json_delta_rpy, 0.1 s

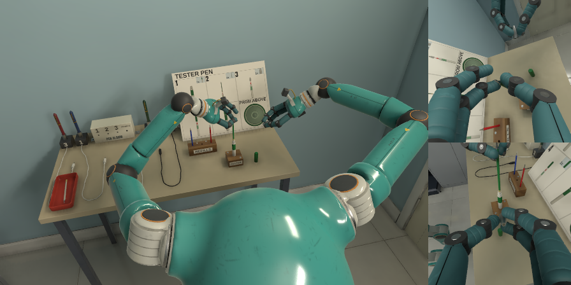R 546 -185 188, 14 80 -58, 99 -17 0, 1, tips 0 -8 146, 12 11 148, -12 8 146. L 567 -59 222, 32 -76 -56, -86 2 -51, 3, tips 0 9 145, 12 -17 147, -12 -5 144. Base. Camera -361 136 863, 78 -10 -62, -17 -98 -6

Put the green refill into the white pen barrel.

{"right": {"grip": 0.00}, "left": {"position": {"x": 0.8, "y": 0.4, "z": -10.2}, "grip": 0.00}}
